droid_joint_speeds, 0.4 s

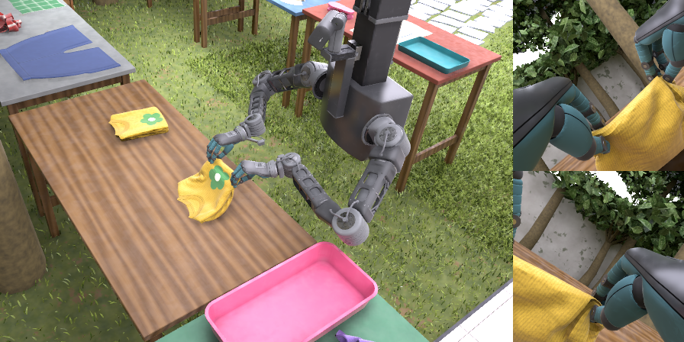R joints 17 59 -45 134 -16 -55 73, 512 -180 133, 61 9 -79, 78 12 61, 1, tips 16 37 125, 22 54 127, 5 53 127, -13 47 121. L joints 55 33 -89 125 -21 -73 84, 483 -37 131, 61 -22 -76, -72 25 -65, 2, tips 14 -35 125, 21 -52 126, 2 -51 127, -13 -47 122. Torso joints 292. Base. Camera 1093 1227 1335, -37 -68 -63, -90 44 6

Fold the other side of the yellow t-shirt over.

[0.59, 0.08, 0.13, 0.03, 1.24, -0.36, -0.52, 1.00, 0.000, 0.000, 0.000, 0.000, 0.000, 0.000, 0.000, 0.000, 0.000, 0.000, 0.000, 0.000, 0.33, -0.18, 0.34, -0.02, 1.00, -0.24, -0.40, 1.00, 0.000, 0.000, 0.000, 0.000, 0.000, 0.000, 0.000, 0.000, 0.000, 0.000, 0.000, 0.000, -0.003, 0.000, 0.000, 0.000]
